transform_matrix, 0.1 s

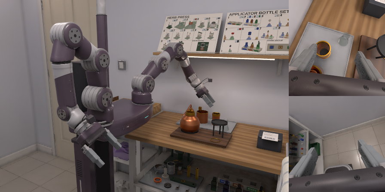R 211 -306 186, 72 16 -68, 0 -97 -23, 94. L 330 651 176, 65 10 -75, 14 -99 -1, 88. Base. Camera 723 -923 591, -49 84 -23, 86 51 0
right matrix: 0.696 -0.001 0.718 0.211 -0.163 -0.974 0.157 -0.306 0.699 -0.226 -0.679 0.186; gripper: 0.094
left matrix: 0.747 0.135 0.651 0.330 0.094 -0.991 0.098 0.651 0.659 -0.012 -0.752 0.176; gripper: 0.088
base: 0.000 0.000 0.000

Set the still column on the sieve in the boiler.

right matrix: 0.696 -0.001 0.718 0.211 -0.163 -0.974 0.156 -0.306 0.699 -0.226 -0.679 0.186
left matrix: 0.753 0.095 0.651 0.317 0.070 -0.995 0.064 0.677 0.655 -0.003 -0.756 0.155; gripper: 0.089
